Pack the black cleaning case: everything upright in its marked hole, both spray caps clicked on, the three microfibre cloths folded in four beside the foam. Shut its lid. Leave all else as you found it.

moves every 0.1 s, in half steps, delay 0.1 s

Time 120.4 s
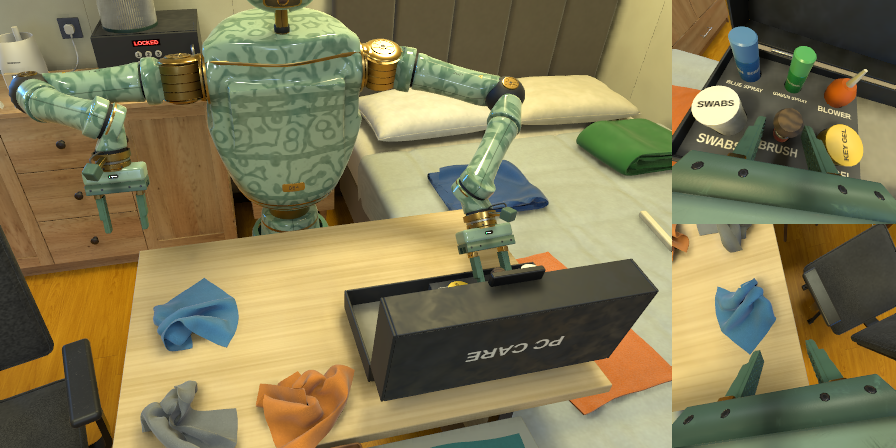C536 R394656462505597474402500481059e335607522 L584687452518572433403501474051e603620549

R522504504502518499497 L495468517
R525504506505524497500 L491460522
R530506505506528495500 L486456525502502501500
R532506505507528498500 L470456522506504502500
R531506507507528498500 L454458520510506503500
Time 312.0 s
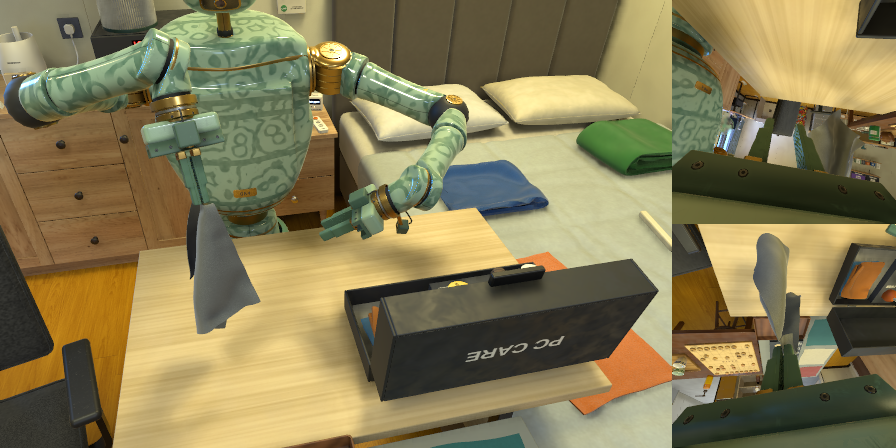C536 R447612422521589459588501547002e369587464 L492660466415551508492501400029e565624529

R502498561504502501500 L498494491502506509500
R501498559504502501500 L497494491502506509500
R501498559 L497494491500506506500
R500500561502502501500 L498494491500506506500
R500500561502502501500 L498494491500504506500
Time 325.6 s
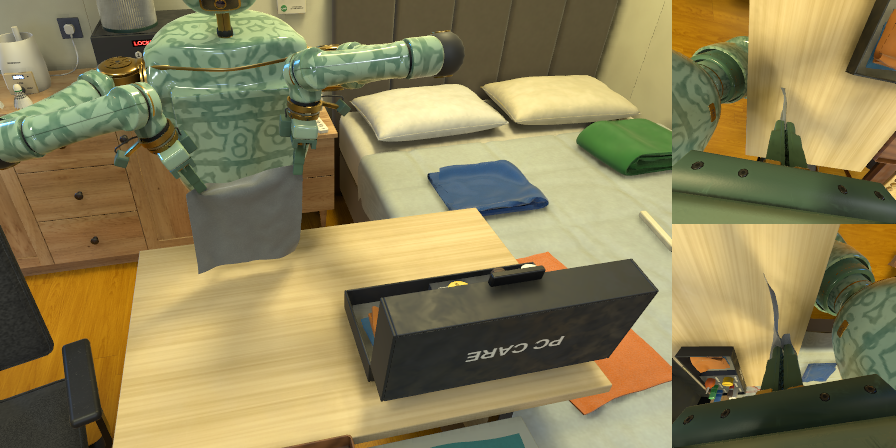C536 R430642479535591521448500586002e341611470 L479639490488599498516500401002e554583516

R499504502499496502500 L501496504501500496500
hold
hold
hold
hold
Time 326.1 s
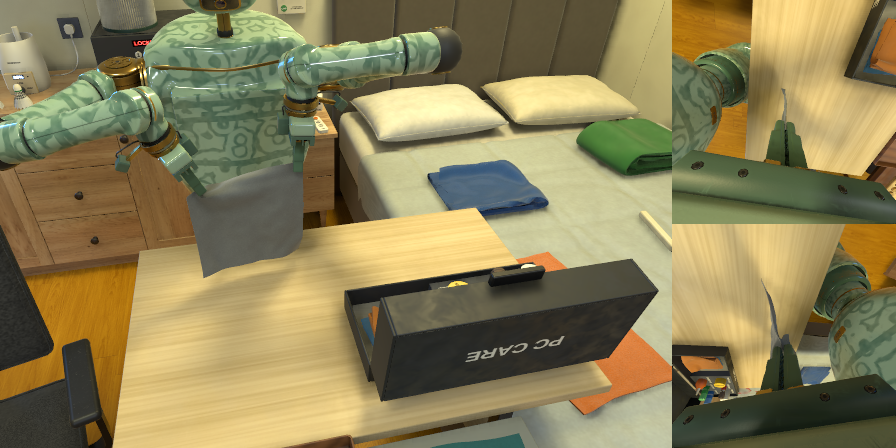C536 R429644480534592522445500583002e341611470 L479638491491600499516501401002e552582516

hold
hold
hold
hold
hold
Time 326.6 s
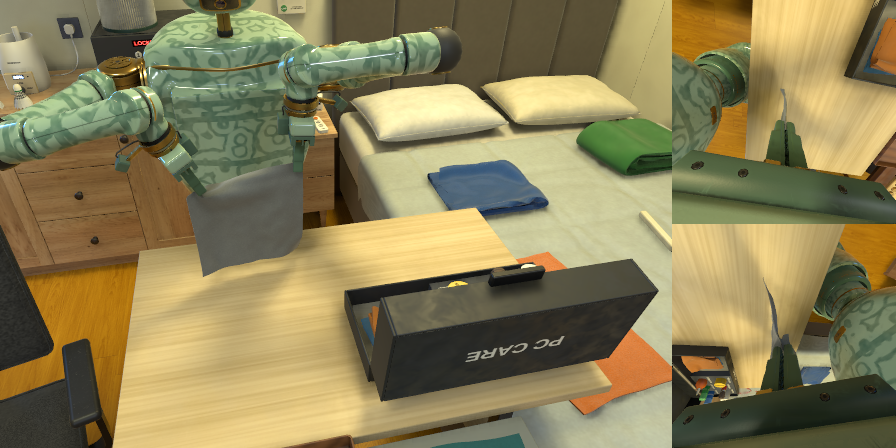C536 R429644479534592522445500583002e341611470 L479638491491600499516501401002e553582516

R499502504 L499504502
R498506508499500502500 L499510504
R497514511497502503500 L498518508
R498522514496504505500 L499524510
R498528514496504507500 L500528506
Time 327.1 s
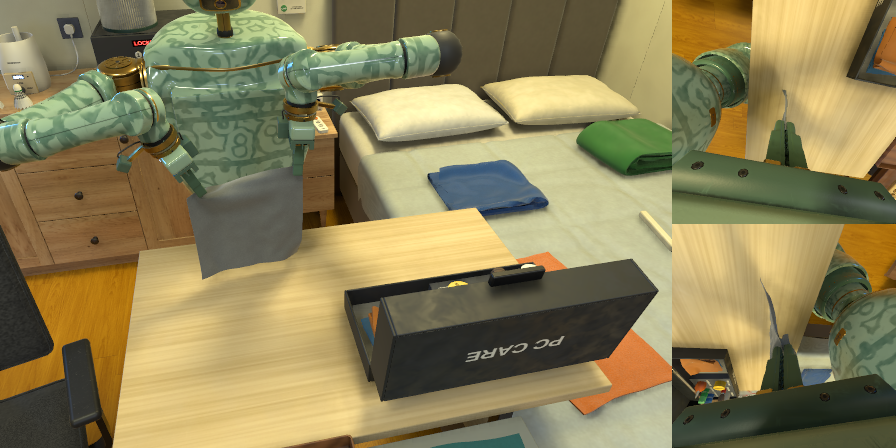C536 R429647482532593520446500584002e341612470 L479642493491600499516501401002e553584515

R498530508496504507500 L501532498
R499530498496504507500 L502534488
R502532488496504505500 L504532478
R504530480496504505500 L506530475
R504530474 L504528472
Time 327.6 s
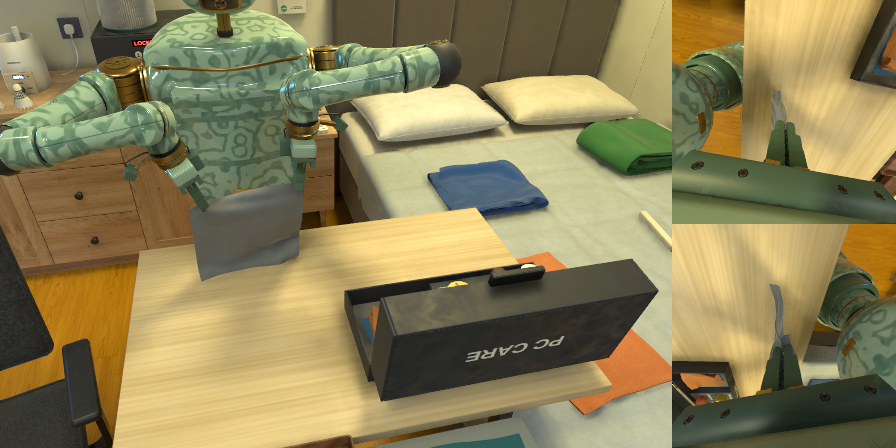C536 R429656480527595516449500586002e343614469 L480651489491600499516501401002e553589513

R504528472497502503500 L505526470
R504526472497502503500 L505526468
R507526471499502504500 L508526467
R507526471499500504500 L508524467
R505524468497500503500 L505524468
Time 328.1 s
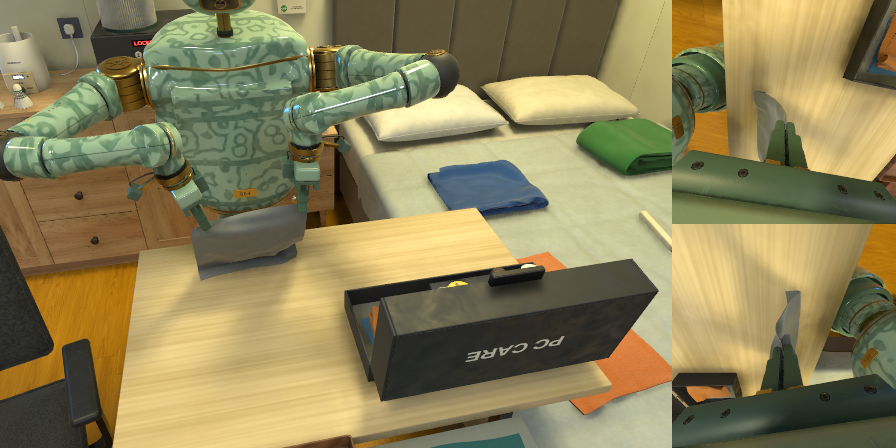C536 R431663473524596514450500587002e345616469 L482658481491600499516501401002e552592511

R505522468 L506524466
R505522468498500501500 L506524466
R505524468 L508524467498498499500
R505524468499500502500 L508524467
R505524468497500503500 L506524466
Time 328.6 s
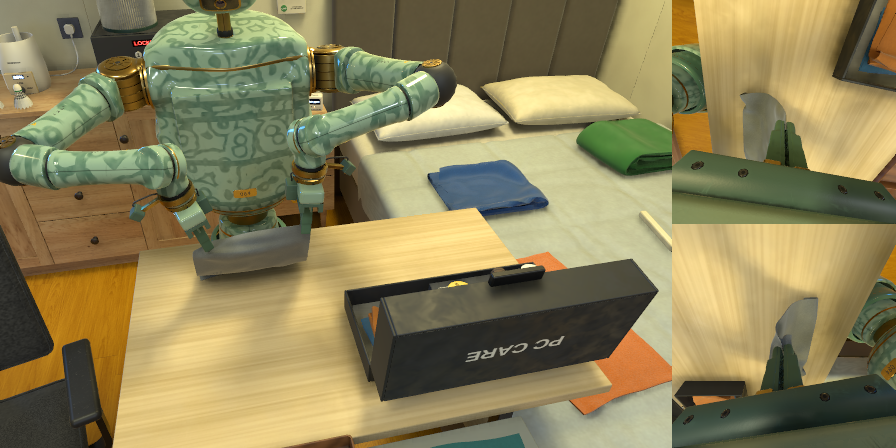C536 R432670464523597513450500587002e348618467 L484665471492600499517500401002e550596508

R505522468 L506524466
R505520468 L506522466
R505520468 L506520466
R506520466 L507520464
R506520466 L507520464
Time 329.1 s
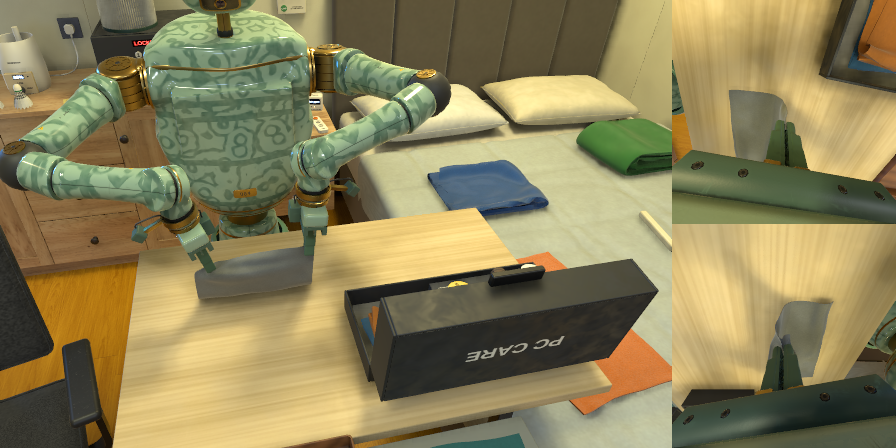C536 R434676454521597512450500587002e352620466 L485672461492600499517500401002e547600504

R506520466 L507520464
R506518466 L507520464
R506518466 L509520465
R506518466 L509520465
R506518466 L507520464
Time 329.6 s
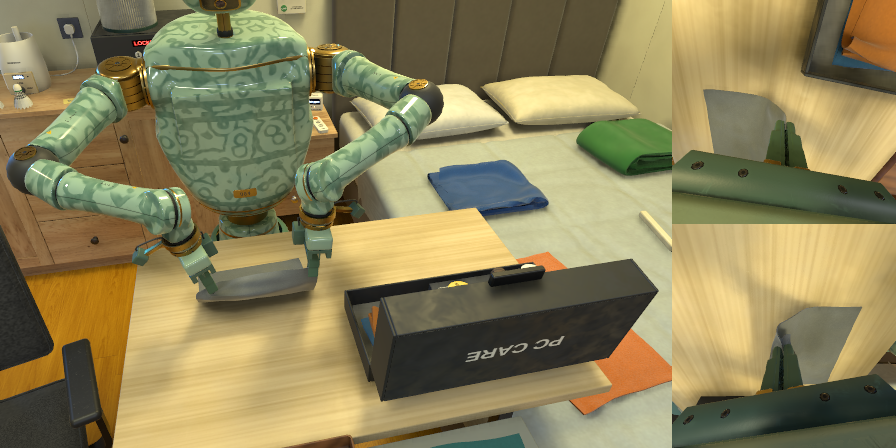C536 R436682445521597512450500587002e357622465 L488678451491600499517500401002e543604501

R505518470 L505518468
R504514474 L506514473
R503508482 L503510482
R503506490 L501506490
R501502496 L501502496
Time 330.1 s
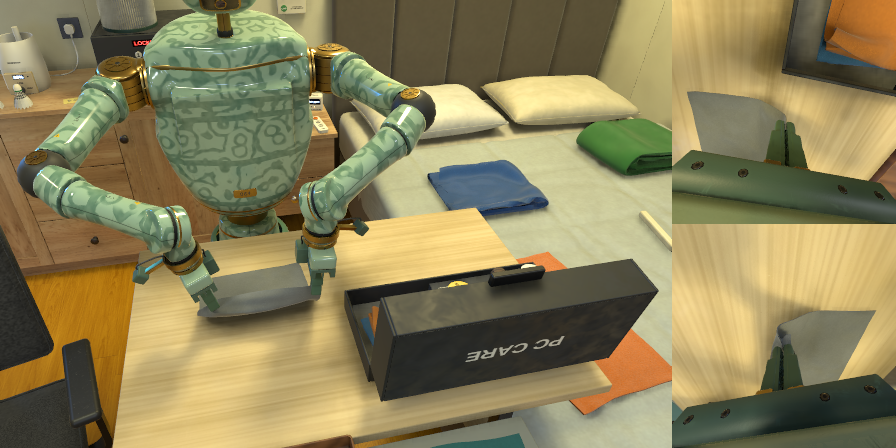C536 R438686438521597512450500587002e362624464 L489682444492600499517500401002e539607498

hold
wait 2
R499498504 L499498504
R498498508 L498496508
R497496511500498500500 L495494515
R493496517502496501500 L493494523500498500500
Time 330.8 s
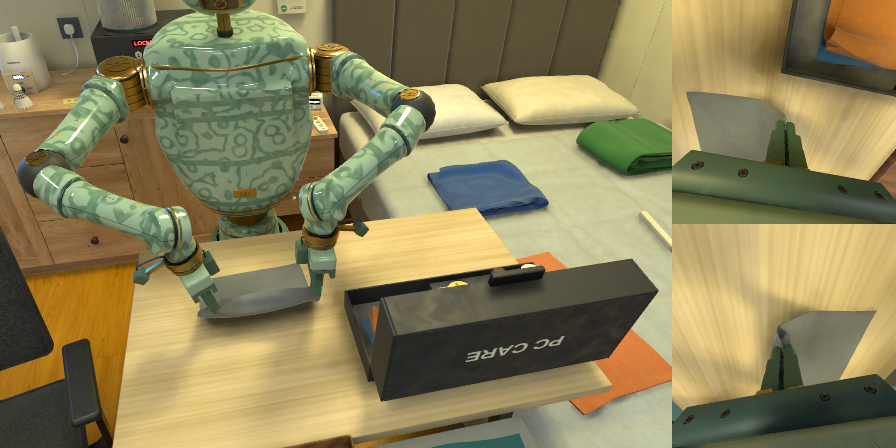C536 R438686438521597512450501587002e362624464 L489682444492600499517500401002e539607498

R492496520502496501500 L493494529
R493496523501494498500 L492494533500498500500
R493496523501494498500 L492494533502496501500
R491496522500496500500e486508506 L490494533
R491498522500496500500 L490496533500498500500
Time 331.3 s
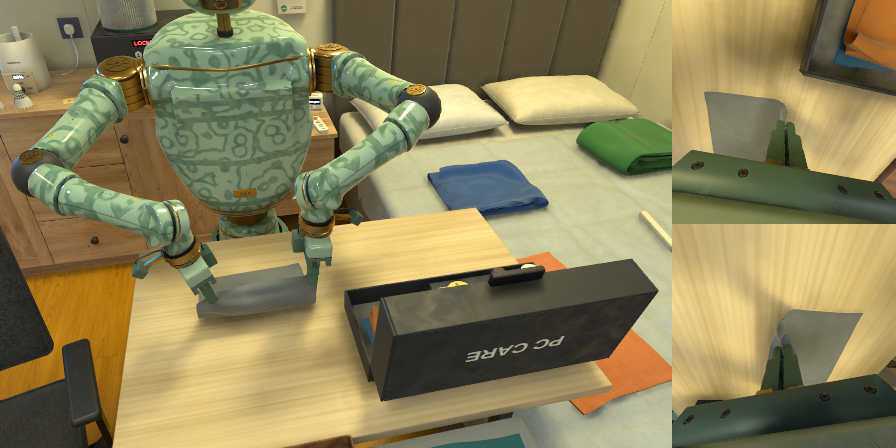C536 R436685443522597513446500584002e358624465 L487681452491600498519500402002e543606500

R492500525502494499500 L490498533498498499500
R492504525502494499500 L491504531498498499500
R493508523501496498500 L491508531498498499500
R494508521501496498500 L491510531498498499500
R494508521 L493510529496498499500
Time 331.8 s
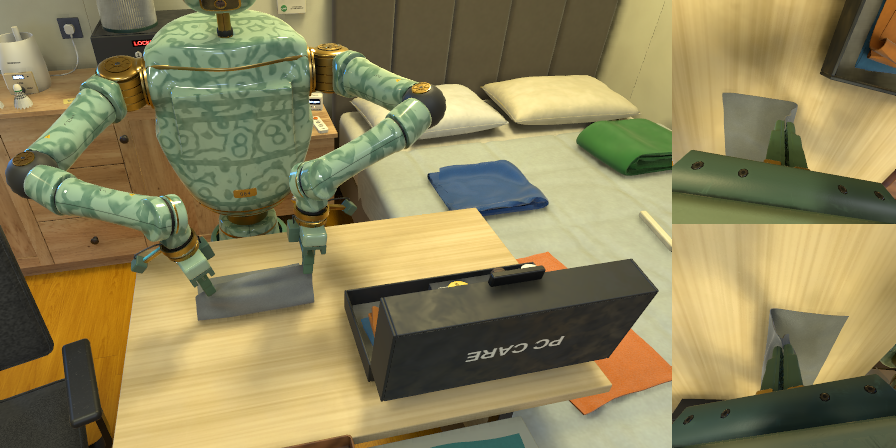C536 R434686449522596515443500582002e354626467 L484681460492600497521499402002e545606502

R493510523502496499500 L493512529496498499500e505500504
R495510524 L491512531498498499500e505500504
R494508521501496498500 L491512529498498501500
R494510521501496498500 L491514529496498501500
R494512521502496499500 L491516529496498499500
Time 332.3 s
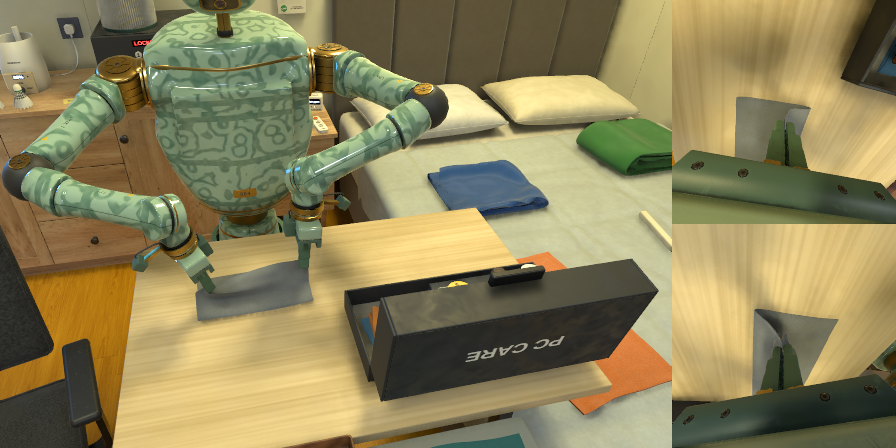C536 R432689455523596517440500580002e351627468 L482685468492600494522496403002e547607504

R494512519503496497500 L492516527496498499500
R495514517 L495518524494498498500
R495516517501498498500 L495522524494498498500
R497516518503498497500 L495522524494498500500
R495516517503498497500 L495522524494498500500
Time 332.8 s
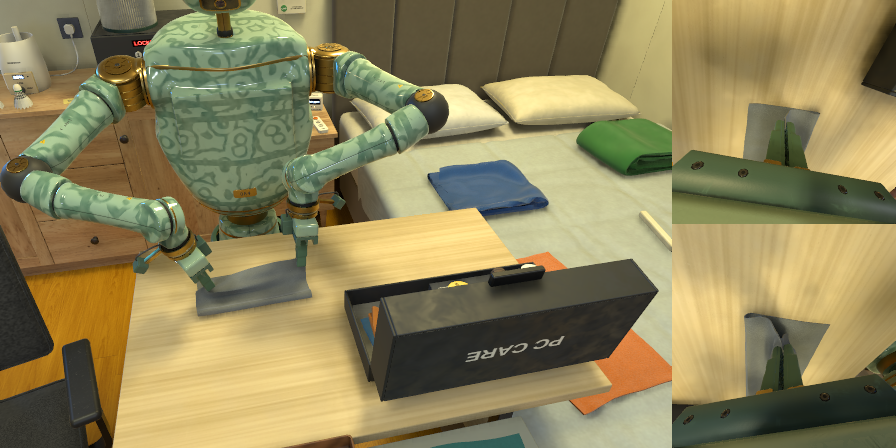C536 R430693460524595519438500578002e348630470 L480690475494599489524491403002e547610504

R495516517503496497500 L496522522494498498500
R495516515 L494522521494498498500
R495516515501498498500 L494520519494500498500
R496514513501498496500 L495518517496500499500
R498508508 L497512511496500499500
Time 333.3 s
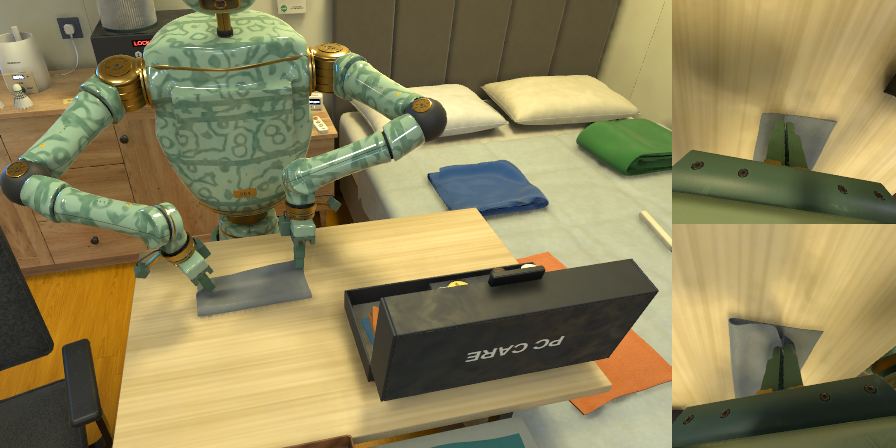C536 R429697465526594522436500577002e346633472 L478696481495598483525485404002e547615504

R498504506502498501500 L498508508
hold
R499502502500500500500
hold
R500500500
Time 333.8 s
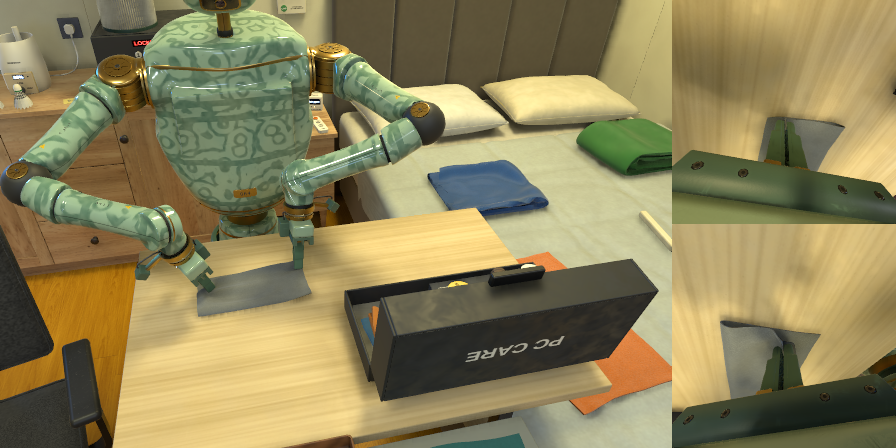C536 R429699466527593523435500576002e346634473 L477698483495598482525484405002e546616504

hold
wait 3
R499500504
R498502506500500500513 L501500502500500500514
R496504505 L501500504
R496502505500500500521 L499500504
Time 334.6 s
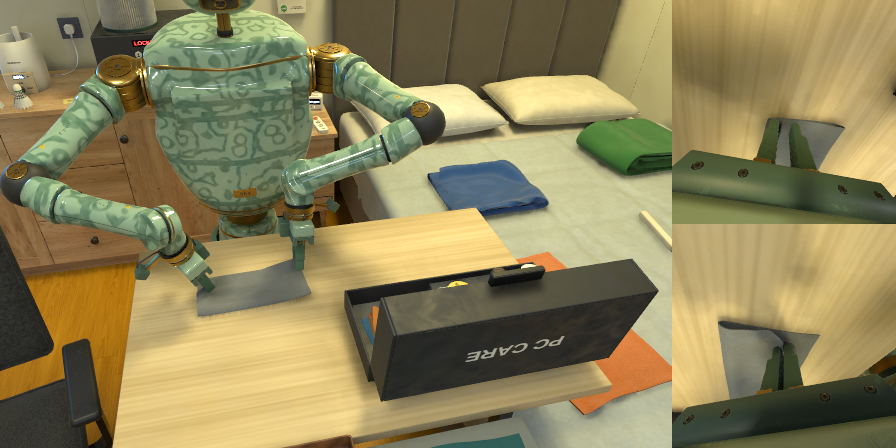C536 R428699466527593523435500576015e345634473 L478698483495598482525484405016e546616504

R496500507 L499500504
R493500508500500500506 L499500504
R493500510 L499500504
R493500508 L499500504
R494500505
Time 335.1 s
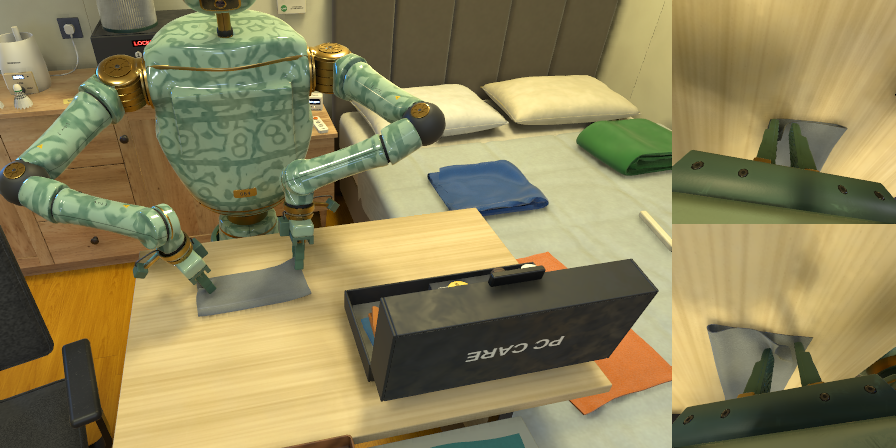C536 R427700468527593523435500576030e344634474 L477698484495598482525484405016e546617504

L499498502
hold
hold
L499498502
R500496500 L499498504
R499494502 L498498508
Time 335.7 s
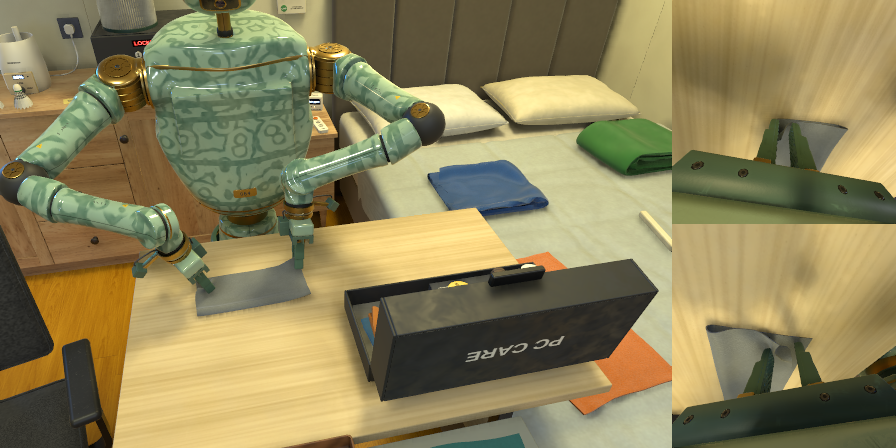C536 R426700469527593523435500576030e343634474 L477698484495598482525484405016e546617504

R498492501 L496496513500500500503
R498490499 L495492515
R498490499498500501500 L498488514500500500503
R498490501 L498482514502502501500
R496490501 L497476511504504501504
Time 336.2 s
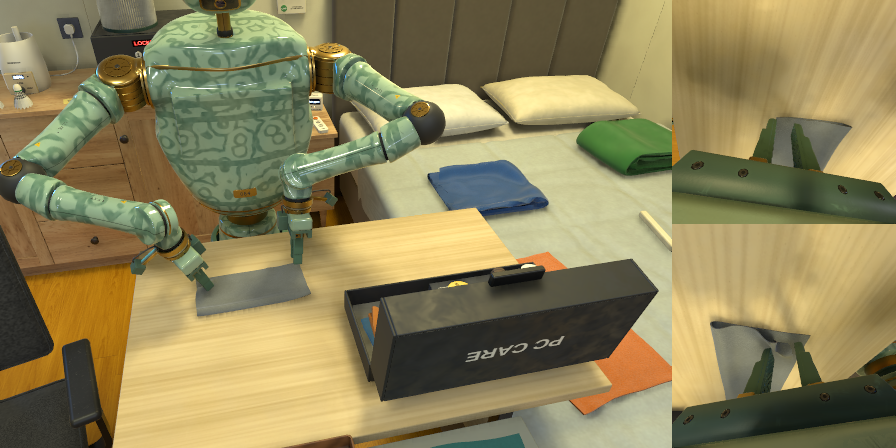C536 R426697469527594522435500576030e342633474 L476696487495598482525484404022e546616504

R496488499499498502500 L494472506504506499500
R494486498499498502503 L493472502504510499508
R495482496498498501500 L490474497503518497500
R495480496 L490478493504526495507
R494478494497498503500 L486482490504532495500
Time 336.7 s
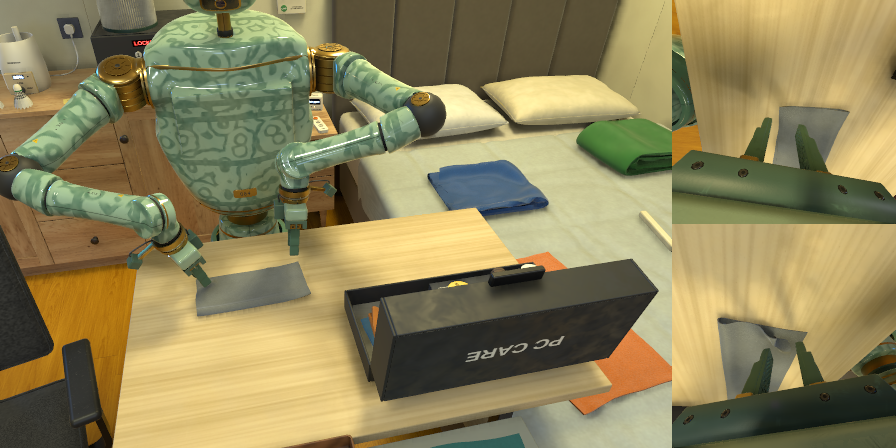C536 R425693468525594521434501575033e342631474 L474689488495599486513487402041e546611503

R492474491496498505504 L485482487504534495508
R492474491496498505500 L486482485504534495500
R490472491497496503500 L485482487504536495507
R488472490497496503500 L486482485504536495500
R488472486496496505505 L486484485504536495506
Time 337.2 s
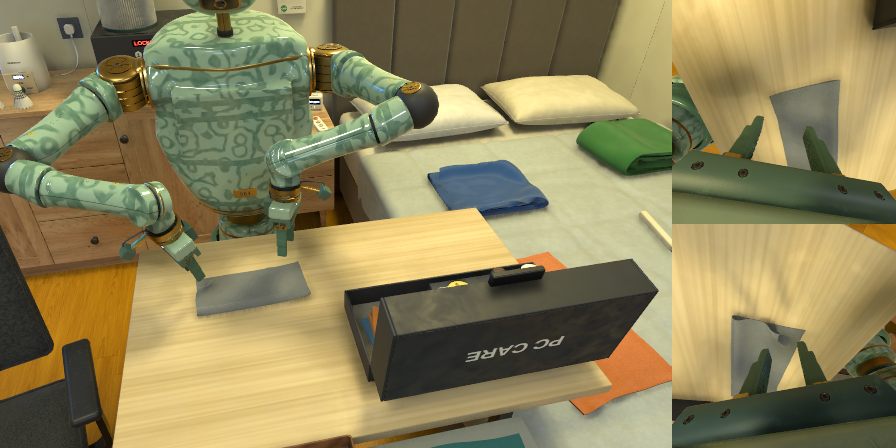C536 R422687465521596519432501573037e341626473 L471684484496600492479491403056e540604499

R486472483496494507500 L486486485504536495500
R486470479494494506503 L484490485502536494503
R482468476492494506500 L480496483501536496500
R481468473492492506503 L478500483501536498503
R480470471494492506500 L478502483501536498500
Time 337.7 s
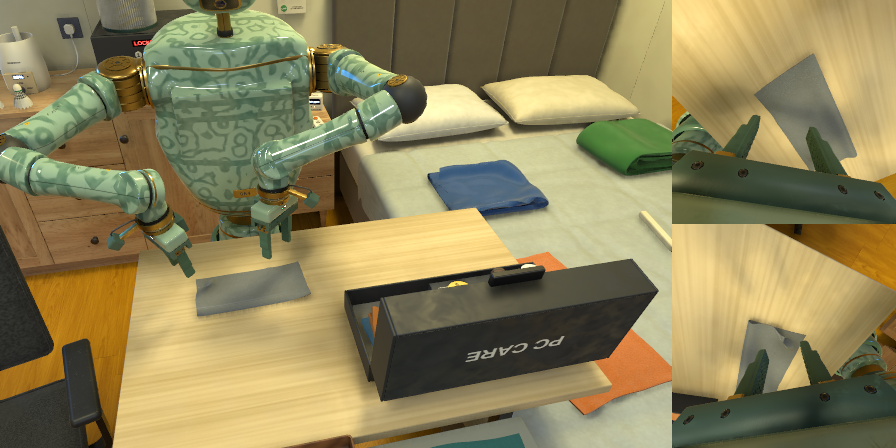C536 R418679459515598514428501569048e341619471 L466682479498600496447495415068e533599495

R480470469494492506503 L479502481502536499503
R478468468492490506500 L479502481502536499500
R478468468491490508503 L479502481501536498503
R479468466491492508500 L478502483501538498500
R479466466491492508503 L479502481501538498503
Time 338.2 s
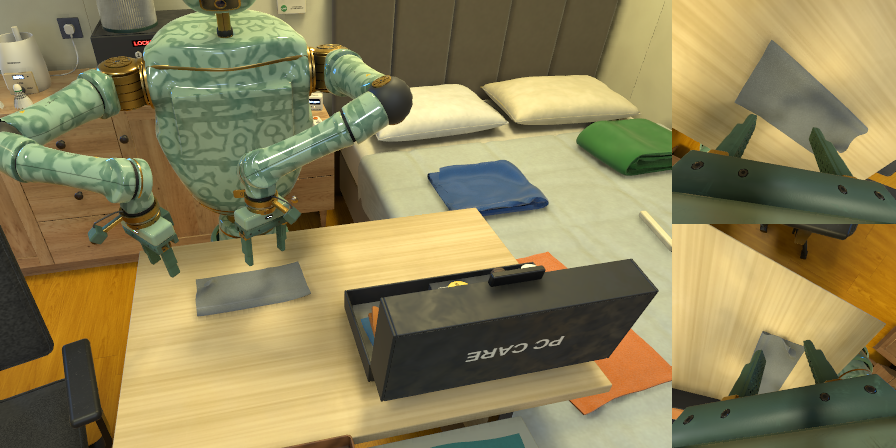C536 R412669449507599508422501562054e340610471 L459683473499600498419498442074e524598491

R478468468491492508500 L477502480501536498500
R478468468494492506500 L478502483501536498500
R482472471494492506500 L482502484501532498500
R484476476494492506503 L484502485501526498503
R489482482494494505500 L488500492501520498500
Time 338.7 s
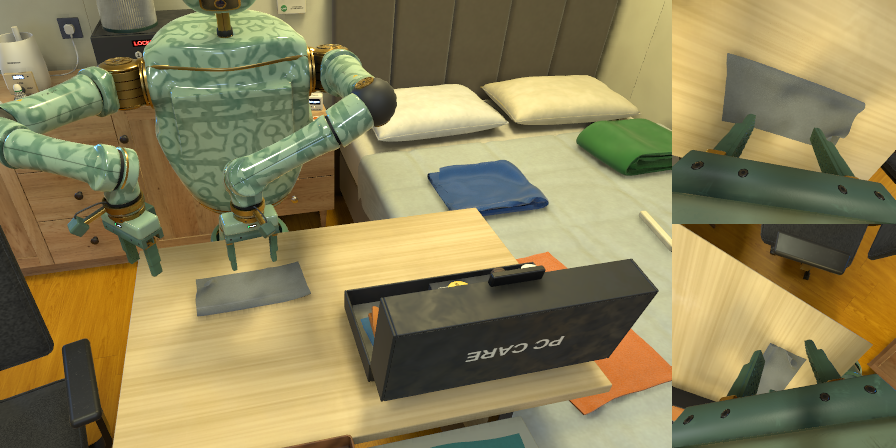C536 R407662441502600502417500556060e341605471 L454684468500600500405500468080e518598489

R493488489 L493500496500512500500
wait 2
L499498502500500500500
hold
L500500500
L500504500
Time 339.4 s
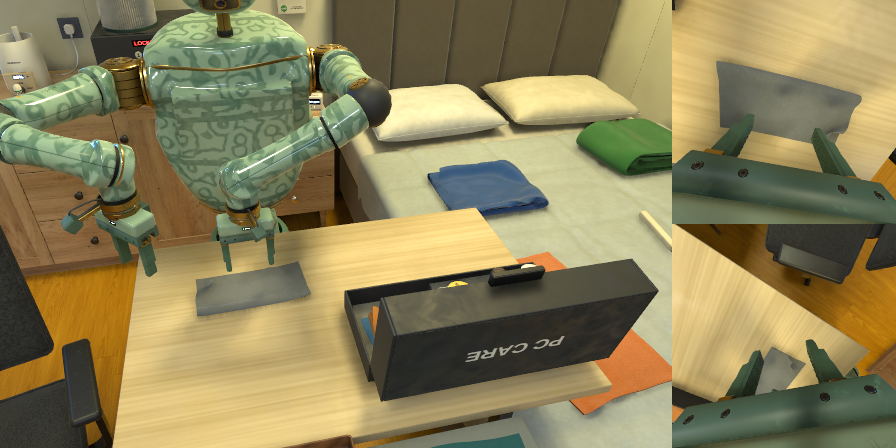C536 R406660439500600500416500555060e341602471 L453684467500600500403500476080e515598488

L500510500
L499520502
L499528502
L500536500500502500500
L498540499
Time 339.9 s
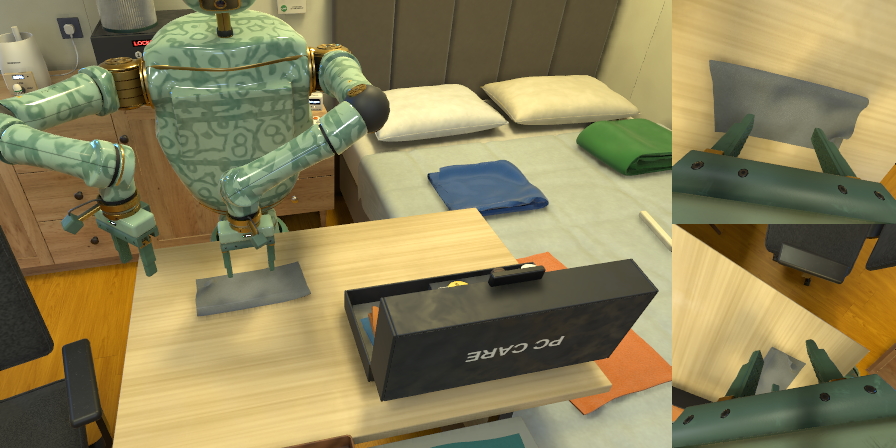C536 R406660439500600500416500555060e341602471 L453690467500600500403500476080e514601488

L498538501
L500532500
L500522500
L499512502
hold
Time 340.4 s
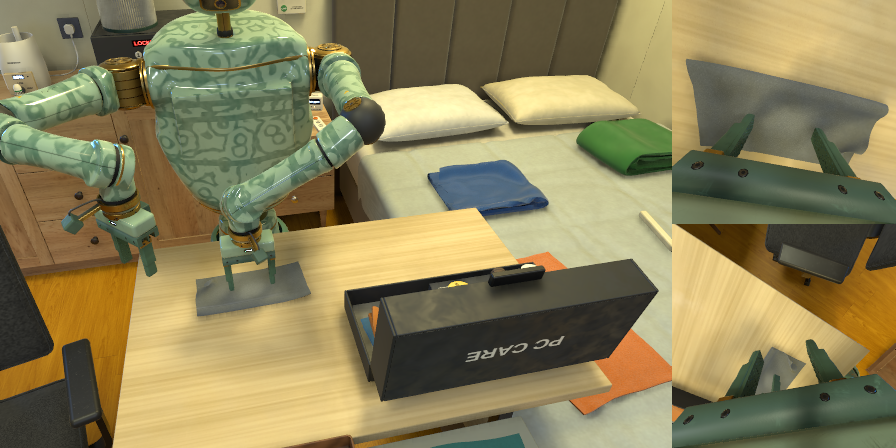C536 R406660439500600500416500555060e341602471 L453698467500600500403500476080e513607487

hold
L500500500
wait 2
L499500502
L499502502
L500504500
L500504500500500500493
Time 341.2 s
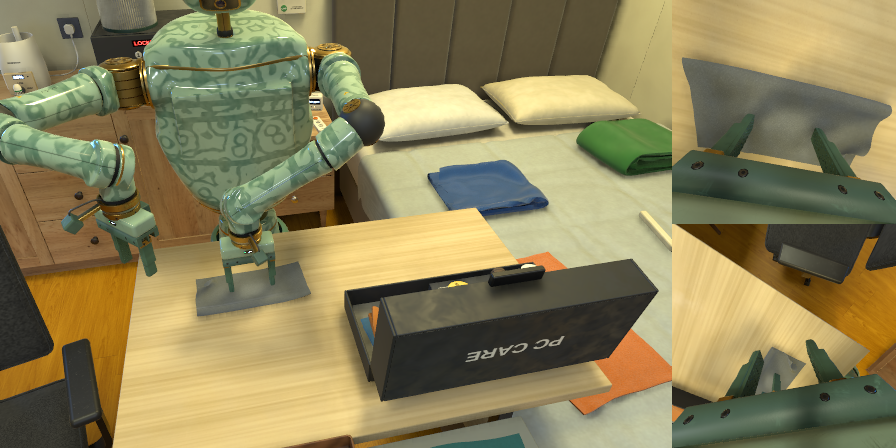C536 R406660439500600500416500555060e341602471 L453699467500600500403500476080e512608487

hold
L499500502500500500492
hold
L500500500500500500492
hold
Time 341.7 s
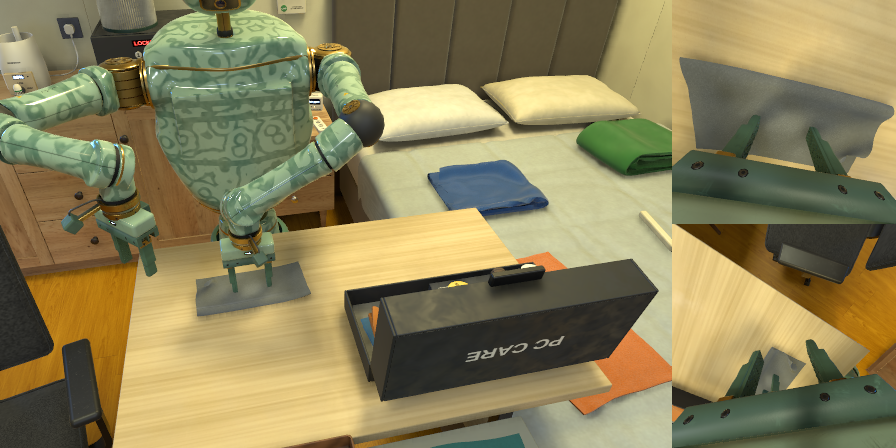C536 R406660439500600500416500555060e341602471 L453700467500600500403500476057e512609487

L501502502500500500493
hold
L500500500500500500492
hold
L499500502500500500493
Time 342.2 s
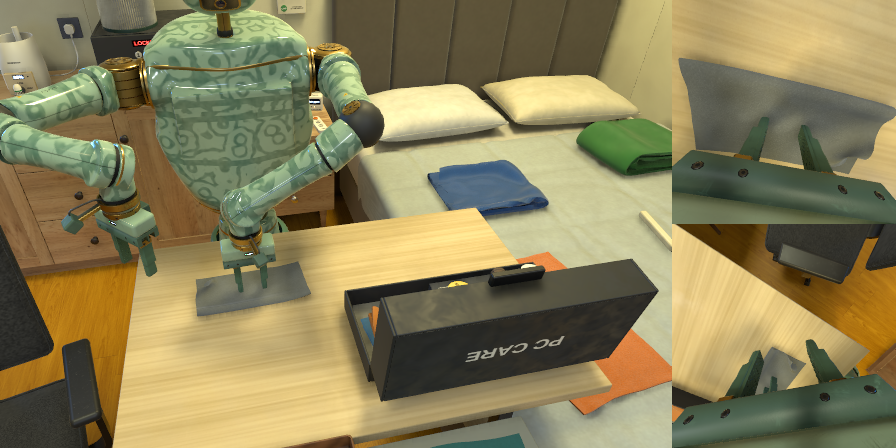C536 R406660439500600500416500555060e341602471 L453700467500600500403500476042e512609487

hold
L500500500498500499492
L500500500
L499502502500500500493
hold
